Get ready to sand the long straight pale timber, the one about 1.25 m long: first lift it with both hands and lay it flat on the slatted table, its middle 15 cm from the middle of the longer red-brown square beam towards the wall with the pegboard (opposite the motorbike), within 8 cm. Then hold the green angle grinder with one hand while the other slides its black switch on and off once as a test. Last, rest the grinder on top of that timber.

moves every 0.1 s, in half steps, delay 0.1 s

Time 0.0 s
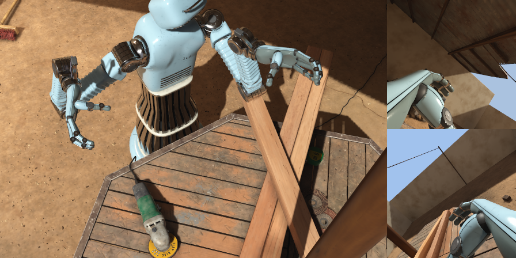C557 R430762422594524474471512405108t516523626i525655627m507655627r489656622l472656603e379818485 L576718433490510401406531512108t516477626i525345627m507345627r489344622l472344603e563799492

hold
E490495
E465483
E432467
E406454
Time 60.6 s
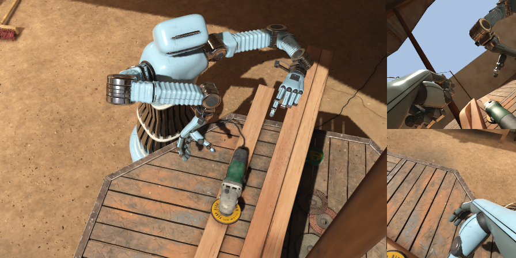C557 R510816428550567445427567514108t516525627i524653627m506654628r489654622l472654604e448746446 L586799465474579444532562572000t535381586i532333627m506438569r491442563l478443557e601817583

hold
hold
hold
hold
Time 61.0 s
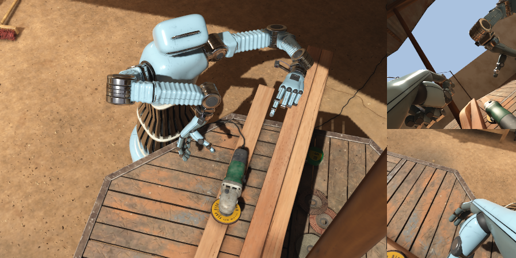C557 R510816428550567445427567514108t516525627i524653627m506654628r489654622l472654604e448746446 L586799465474579444532562572000t535381586i532333627m506438569r491442563l478443557e601817583

hold
hold
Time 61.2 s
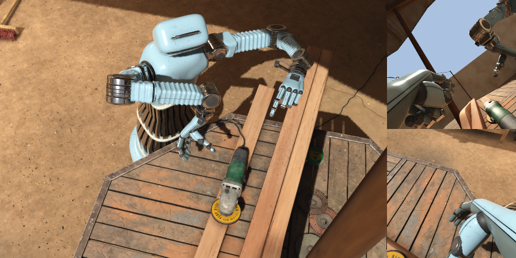C557 R510816428550567445427567514108t516525627i524653627m506654628r489654622l472654604e448746446 L586799465474579444532562572000t535381586i532333627m506438569r491442563l478443557e601817583

R498500499
hold
hold
R499500502
done
